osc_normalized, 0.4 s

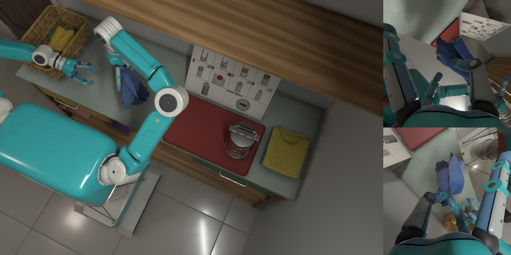R 389 -108 384, 1 0 -100, -29 96 -1, 0, tips 0 -6 122, 95 0 109, 0 7 122, -95 0 109. L 367 81 219, 12 -90 -43, 99 14 -1, 30, tips 0 21 123, 96 0 108, 0 -22 123, -96 0 109. Base. Camera -44 -583 1330, 31 14 -94, 40 -92 0

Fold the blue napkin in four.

[0.000, 0.000, 0.000, 0.000, 0.000, 0.000, 1.00, 0.000, 0.000, 0.000, 0.000, 0.000, 0.000, 0.000, 0.000, 0.000, 0.000, 0.000, 0.000, 0.000, 0.000, 0.000, 0.000, 0.000, 0.000, 0.53, 0.000, 0.000, 0.000, 0.000, 0.000, 0.000, 0.000, 0.000, 0.000, 0.000, 0.000, 0.000, 0.000, 0.000, 0.000]
